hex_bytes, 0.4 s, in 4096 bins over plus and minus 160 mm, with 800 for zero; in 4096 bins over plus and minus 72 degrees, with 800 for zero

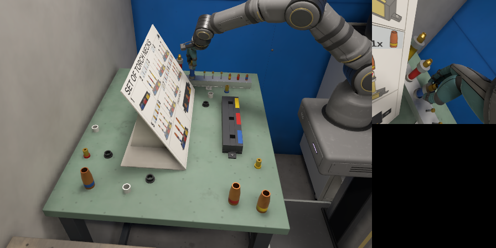R 24 537 1008, 0 100 0, -26 0 97, 21, tips 13 21 105, 20 55 106, 5 54 106. Base. Camera 627, 0 64 77, 100 0 0

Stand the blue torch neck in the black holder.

8027FF767800800800F5A80F8B87C57F479C7DC7F47AC7CF800800800
